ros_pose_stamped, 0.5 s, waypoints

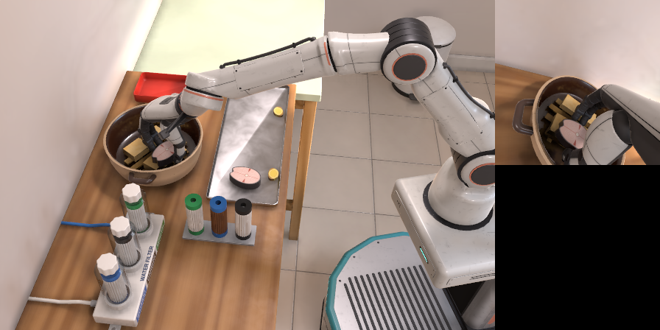R 764 -254 60, 0 -1 -100, 62 -78 0, 60, tips 21 26 177, 34 107 178, 9 107 178, -14 57 92, -30 55 84. Base. Camera 748 704 1048, -14 -65 -74, -98 19 1
pose: {position: {x: 0.7638, y: -0.2539, z: 0.0600}, orientation: {x: 0.944, y: 0.329, z: -0.001, w: 0.003}}
gripper: {position: 0.0596}
thumb: {thumb_x: 0.0212, thumb_y: 0.0261, thumb_z: 0.1767}
index: {index_x: 0.0336, index_y: 0.1069, index_z: 0.1783}
middle: {middle_x: 0.0094, middle_y: 0.1072, middle_z: 0.1778}
ring: {ring_x: -0.0139, ring_y: 0.0566, ring_z: 0.0922}
little: {little_x: -0.0299, little_y: 0.0550, little_z: 0.0841}
base: {forward: 0.0000, left: 0.0000, turn_left: 0.000}

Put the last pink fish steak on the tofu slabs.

pose: {position: {x: 0.7620, y: -0.2535, z: 0.0910}, orientation: {x: 0.958, y: 0.288, z: 0.001, w: -0.001}}
gripper: {position: 0.0673}
thumb: {thumb_x: 0.0212, thumb_y: 0.0221, thumb_z: 0.1767}
index: {index_x: 0.0335, index_y: 0.1109, index_z: 0.1783}
middle: {middle_x: 0.0094, middle_y: 0.1107, middle_z: 0.1778}
ring: {ring_x: -0.0139, ring_y: 0.0575, ring_z: 0.0934}
little: {little_x: -0.0294, little_y: 0.0550, little_z: 0.0844}
base: {forward: -0.0001, left: -0.0001, turn_left: 0.000}
